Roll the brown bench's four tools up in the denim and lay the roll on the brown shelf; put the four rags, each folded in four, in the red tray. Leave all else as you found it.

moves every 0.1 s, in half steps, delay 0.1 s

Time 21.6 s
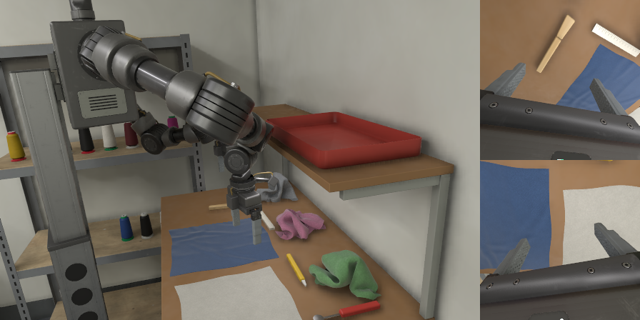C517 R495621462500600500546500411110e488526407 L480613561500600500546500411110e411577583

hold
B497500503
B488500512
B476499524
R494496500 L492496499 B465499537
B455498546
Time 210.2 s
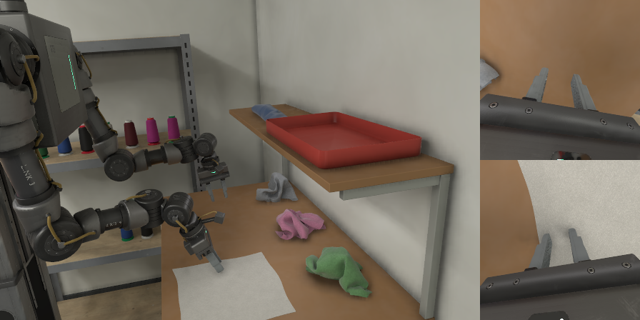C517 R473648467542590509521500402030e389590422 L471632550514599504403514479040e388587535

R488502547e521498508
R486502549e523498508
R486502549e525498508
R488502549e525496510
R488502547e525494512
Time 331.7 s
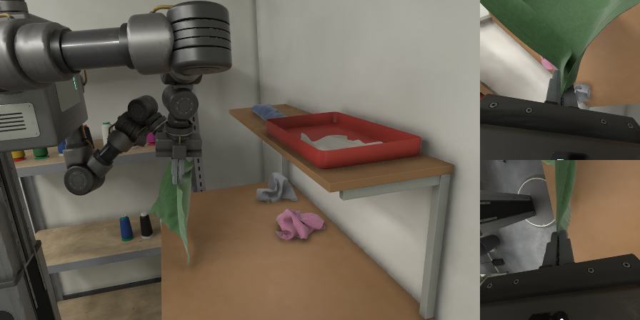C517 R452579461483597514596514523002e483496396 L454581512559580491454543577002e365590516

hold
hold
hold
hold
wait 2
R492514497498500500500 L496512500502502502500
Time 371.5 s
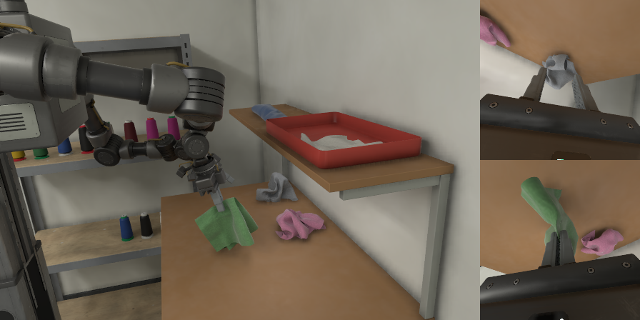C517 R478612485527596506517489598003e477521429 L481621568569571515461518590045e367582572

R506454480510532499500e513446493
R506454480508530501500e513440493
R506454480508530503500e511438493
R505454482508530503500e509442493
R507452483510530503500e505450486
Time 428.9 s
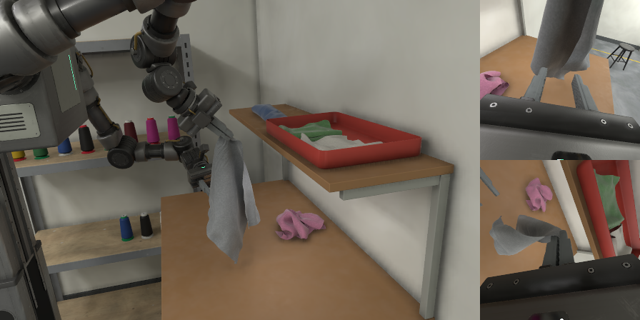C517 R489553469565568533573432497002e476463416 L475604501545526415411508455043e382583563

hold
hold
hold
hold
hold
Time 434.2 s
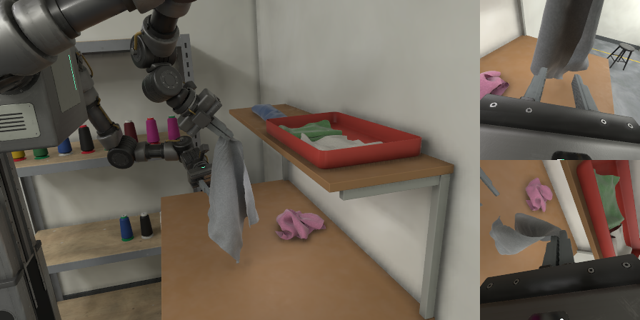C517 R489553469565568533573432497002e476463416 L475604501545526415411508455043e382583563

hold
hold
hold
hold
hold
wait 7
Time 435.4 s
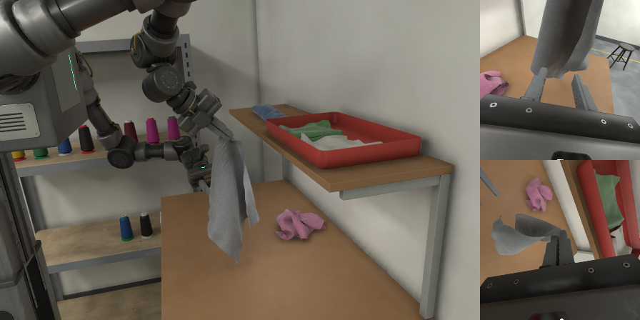C517 R489553469565568533573432497002e476463416 L475604501545526415411508455043e382583563

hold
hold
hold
R500500502500496500500 L498498500498502502500
R502500504500492500500 L498498498
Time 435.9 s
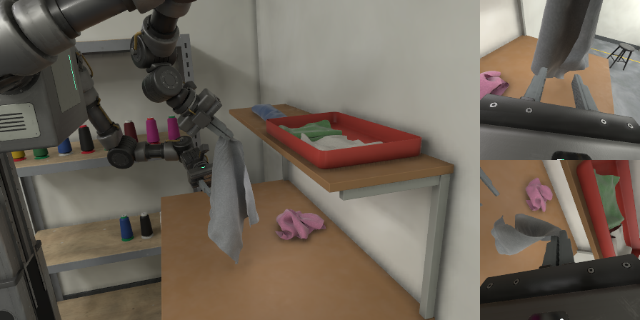C517 R489553469565568533573432497002e476463416 L475604501545526415411508455043e382583563

R504500504500488500500 L498498496498504502500
R506500504502484500500 L498496496498506502500
R506500504502482500500 L498496496498508502500
R506500504500480500500 L498498496498508502503
R506498506500480500500 L498498498498508502500
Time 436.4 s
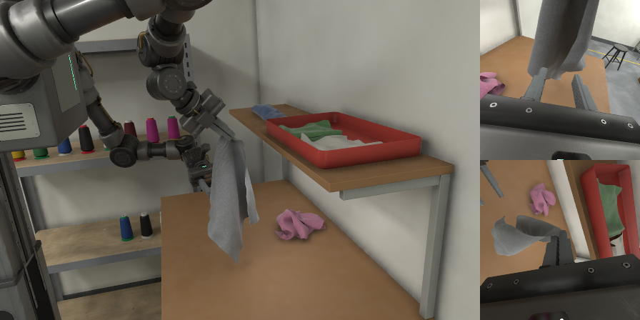C517 R490553471561569540573432505002e479468403 L474604500541525412409505459043e385582564

R506498506500482500500 L498498500498506502500
R506500506502482500500 L498498500500506502500
R506500506502482498500 L496498498500508502500
R506500504500482498500 L496498498498508502500
R504500504500480500500 L498500498498506502500
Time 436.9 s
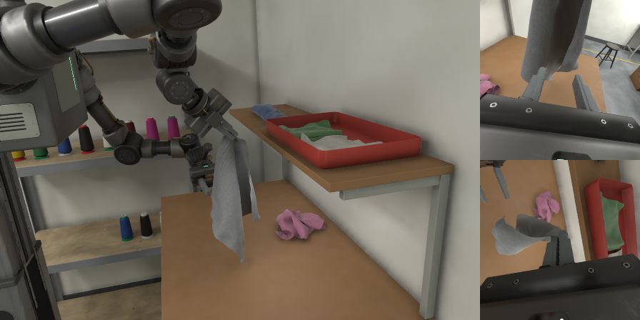C517 R491553472554568549571432517002e479478386 L474603500535524410407503464046e389580565

R503498508500480500500 L496500498500506500500e513490513
R503498508500482500500 L496498500500508500500e517486517
R505498508500482500500 L496498500498508502500e517488513
R506500506502482500500 L498500500498508502500
R506500506502482500500 L498500498500506502500
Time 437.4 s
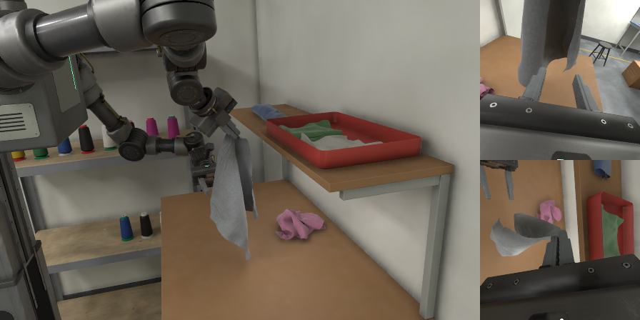C517 R493553474545568557567432529002e478484376 L473603499529523407404502471046e393577568

R506500504500482500500 L498498498500506502500
R506500504500480500500 L496498498500508502500
R504500506500482500500 L498498500498508502500e519486510
R505498508500482500500 L498498500498508502500
R506500506500482500500 L498500500e515486513
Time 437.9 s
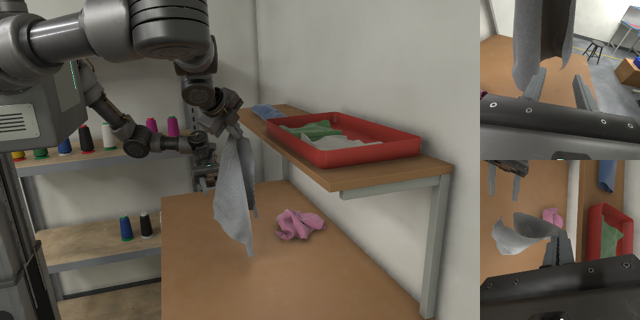C517 R494553475536568564562432538002e476488371 L473603499523523406403500476046e397575569

R506500506500482500500 L496498498500506500500e515484511
R506500504500482500500 L496500498500508500500e517484511
R504498504500486500500 L498498500e515488511
R502500502500490500500 L498500500498504502500e509490509
hold
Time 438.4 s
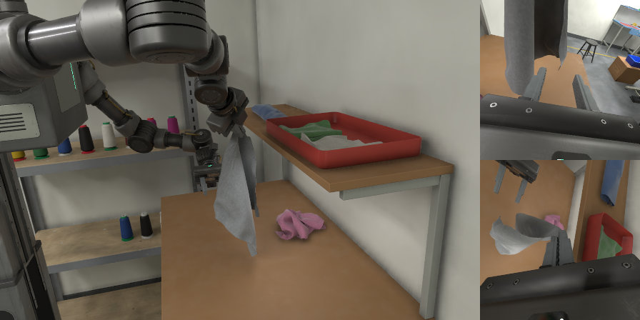C517 R496553477525568569555432548002e476490369 L472603498517523404402499482046e401571572

R500500502
hold
hold
hold
hold
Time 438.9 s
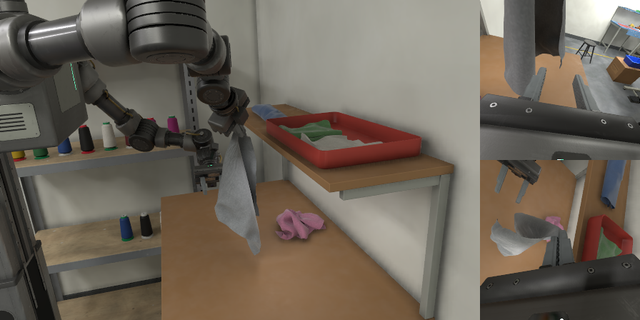C517 R496553477524568569554432549002e476490369 L472603498516522404401498483046e402570573

hold
hold
hold
hold
hold
hold
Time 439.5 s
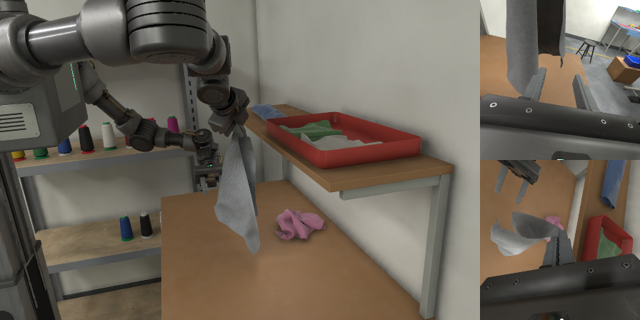C517 R496553477524568569554432549002e476490369 L472603498516522404401498483046e402570573

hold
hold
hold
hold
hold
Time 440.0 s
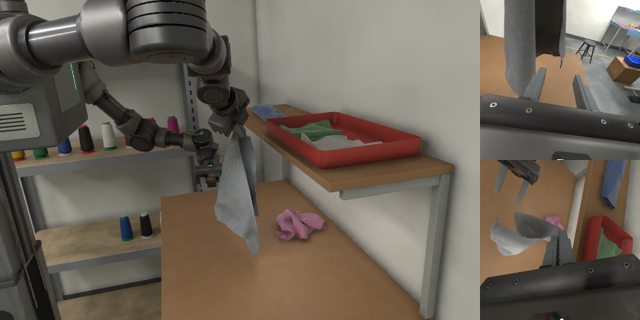C517 R496553477524568569554432549002e476490369 L472603498516522404401498483046e402570573

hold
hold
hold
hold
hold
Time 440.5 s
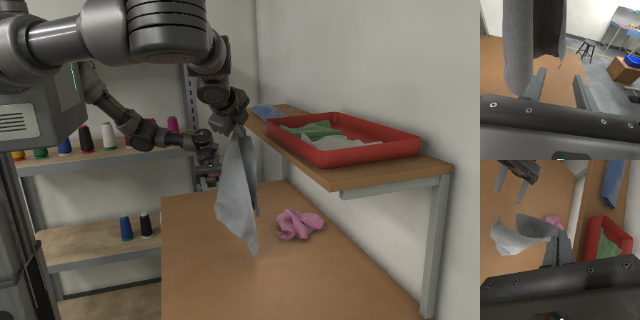C517 R496553477524568569554432549002e476490369 L472603498516522404401498483046e402570573

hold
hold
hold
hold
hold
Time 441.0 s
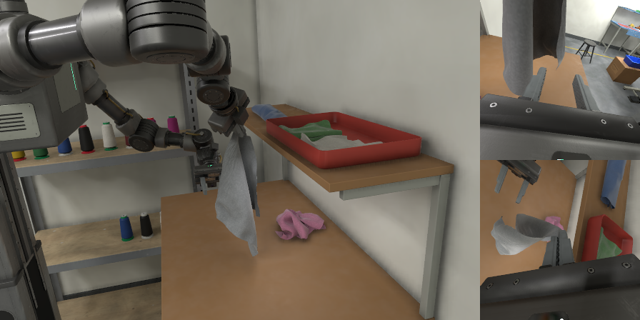C517 R496553477524568569554432549002e476490369 L472603498516522404401498483046e402570573

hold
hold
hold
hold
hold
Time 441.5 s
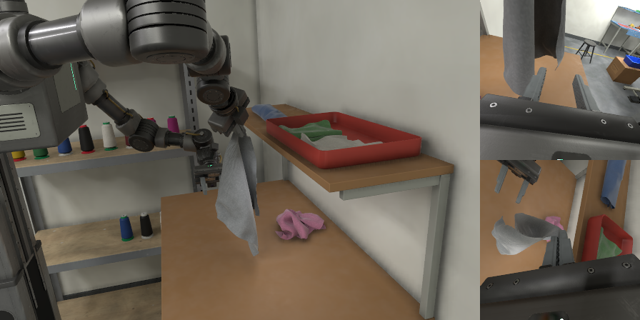C517 R496553477524568569554432549002e476490369 L472603498516522404401498483046e402570573

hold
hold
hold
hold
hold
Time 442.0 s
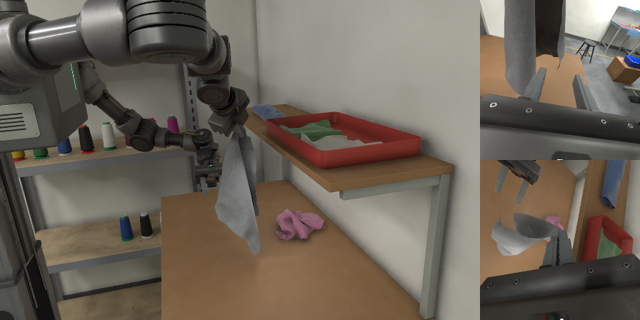C517 R496553477524568569554432549002e476490369 L472603498516522404401498483046e402570573

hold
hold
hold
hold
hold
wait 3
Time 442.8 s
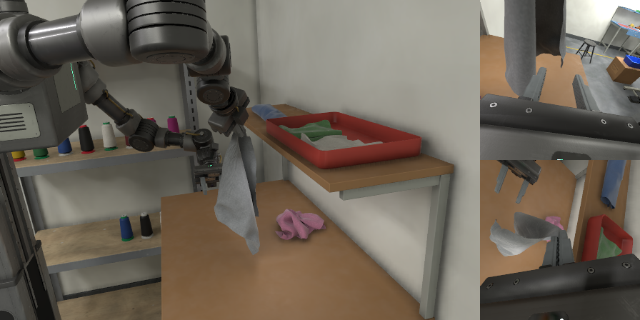C517 R496553477524568569554432549002e476490369 L472603498516522404401498483046e402570573

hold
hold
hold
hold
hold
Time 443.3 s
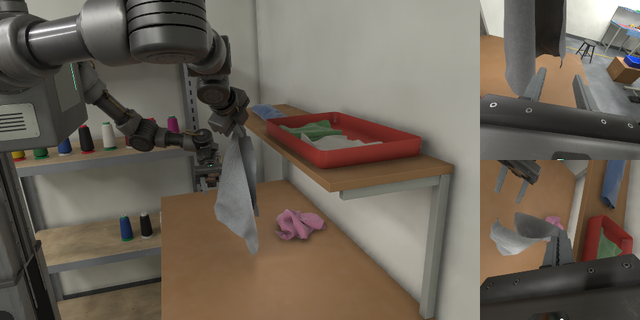C517 R496553477524568569554432549002e476490369 L472603498516522404401498483046e402570573

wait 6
L501504492
L503506484
L504510474500502500500
L506510470500502498500
L509510467498502498500
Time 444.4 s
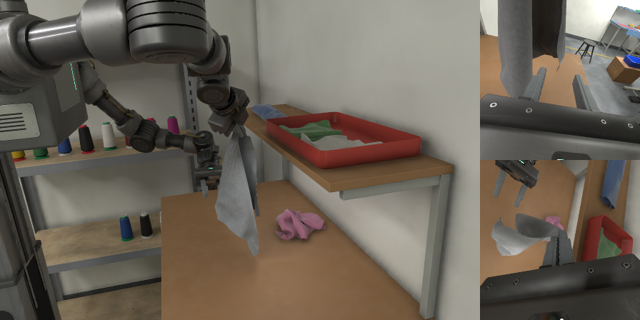C517 R496553477524568569554432549002e476490369 L472604495515522404401498484046e403571571

L509510465
L507510464500502500500
L505508466
L505508466
L505508464500502500497
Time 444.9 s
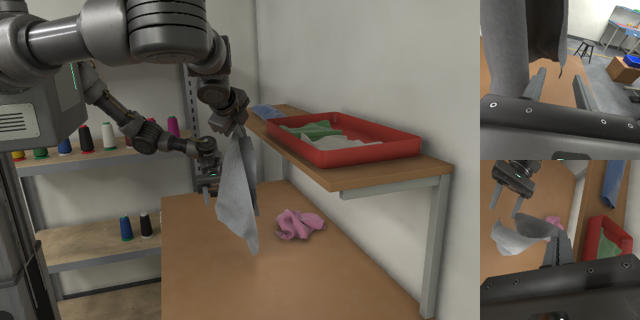C517 R496553477524568569554432549002e476490369 L474607486514521403401499486046e407571564

L505506464500502500497
L505504464
L502504472
L502502480
hold
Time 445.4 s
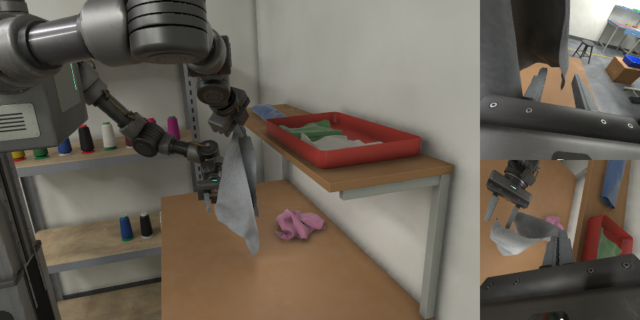C517 R496553477524568569554432549002e476490369 L475608477513521403401499487043e410572558

L500500498
hold
L500500500500502500500
hold
hold
hold
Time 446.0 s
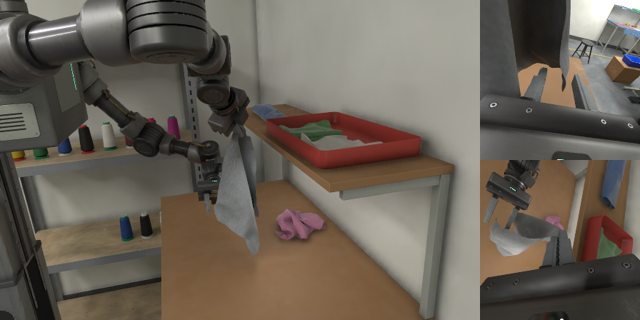C517 R496553477524568569554432549002e476490369 L476608476512521403401499487043e411572557

hold
hold
L500500502500500500493
L500500502500500502478
hold
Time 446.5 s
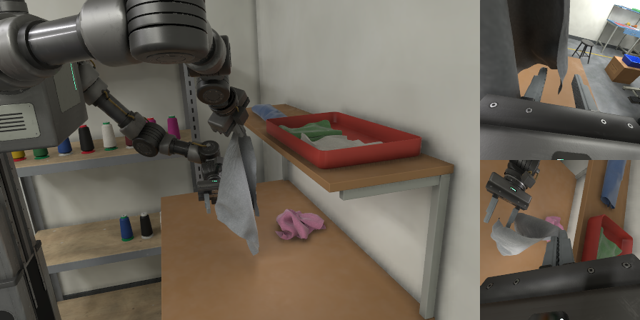C517 R496553477524568569554432549002e476490369 L476608476512521403401499487043e411572557

L500498500500498500476
hold
hold
L500500500500500500495
hold
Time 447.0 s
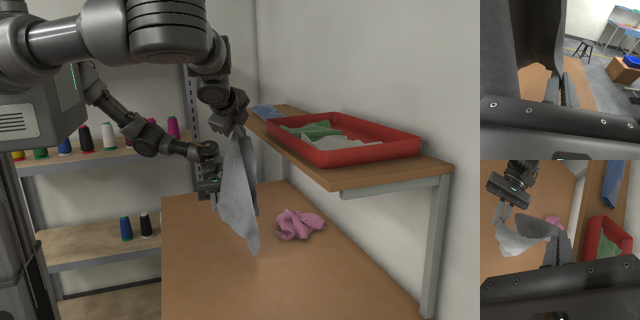C517 R496553477524568569554432549002e476490369 L476608476513521403401498487006e410572558

hold
hold
hold
hold
hold
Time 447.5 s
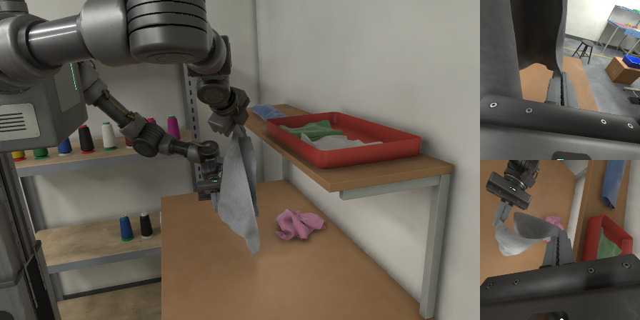C517 R496553477524568569554432549002e476490369 L476608476513521403401498487002e410572558

hold
hold
hold
R497500492498502504500 L498498506504496500500
R493502481496506506500 L497498512510492499500
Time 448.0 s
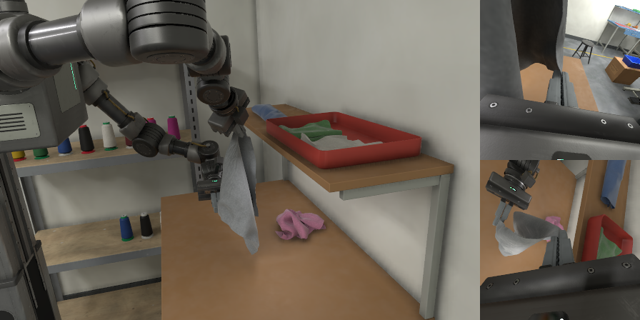C517 R496553477523568569554432549002e476490369 L476608476513521403401498487002e410572558

R490504471493510508500 L495494518514490497500
R486506467491512509500 L494492522518488495500
R487506465491512509500 L494490524522486496500
R486506467491514509500 L492488521522486496500
R486510467491514507500 L494486522523486494500
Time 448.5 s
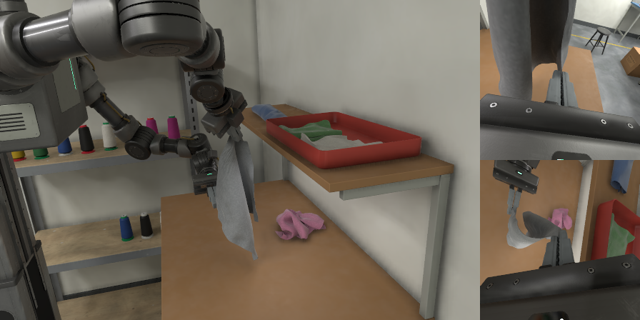C517 R493554469525574562564439547002e475487366 L474607482523536410403504476002e401575563

R488512469491514507500 L492486521523488494500
R488512469492514505500e496484496 L492484521525488494500
R486512469492514505500e498484502 L492484519524488496500
R486514471492516505500e500488504 L493484517524490496500
R486516471492516505500e500488502 L491482517524490496500
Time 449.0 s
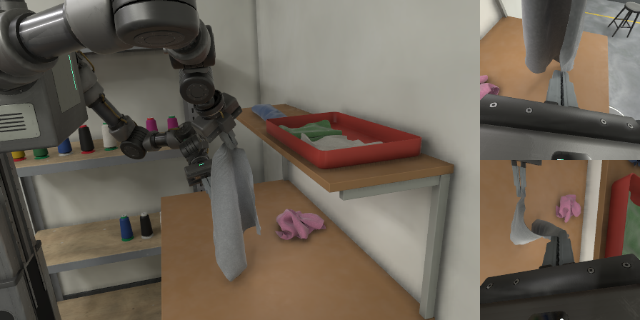C517 R490558461528580553573446543002e473484365 L472603487535553423407515468002e395576569

R486516473492514505500 L491480517524490496500
R486518473492514503500 L491478517524490498500
R484520473492516503500 L491476515526490498500
R484520473492516503500 L491474513526492496500
R484520473492516503500 L489476511526492496500
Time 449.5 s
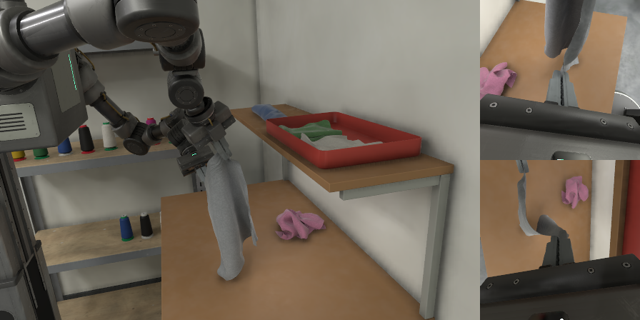C517 R486562454532584544580452535002e474482366 L470597492543567440410525464002e397573572

R484522475492516503500 L489474511526492498500e554466506
R484522477492514501500 L489474509526492498500e569448509
R484524477490514499500 L491474509526492498500e584432508
R484526477490514499500 L491474507526492498500e600412504
R483526481492514501500 L490474503524494500500e620370503
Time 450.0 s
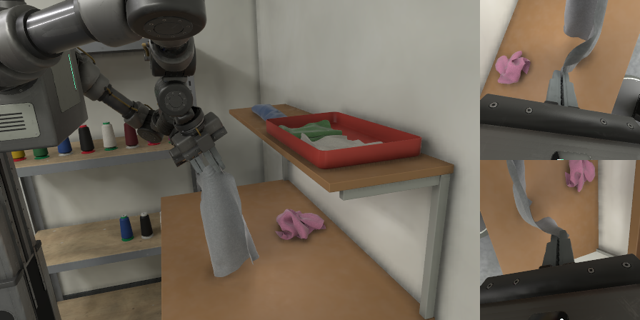C517 R482568447536588532585455528002e476481371 L467590494549577460414537464002e412563574

R481528483494514502500 L488474501526494502500e637328492
R479530484494514502500 L488476505526494504500e629306466
R477534486494514502500 L485474507528494504500e616300431
R477534488494514502500 L483474507528494504500e592314405
R479528490496512500500 L485478507524494504500e560356404
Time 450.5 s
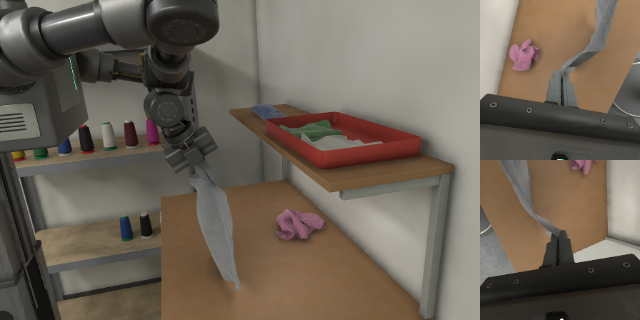C517 R477575444538589524588457520002e479482381 L465584495551583479416543468002e442522568

R485520493496510500500 L489484507518496503500e531406430
R490512497 L494490504510498503500
hold
hold
hold
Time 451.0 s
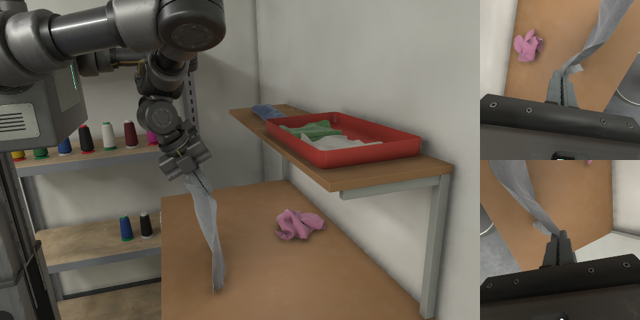C517 R474580442539590519589458515002e481484390 L462580496550586491416546471002e451500553

R500500500 L498500500
L498500500502500500500
hold
hold
hold
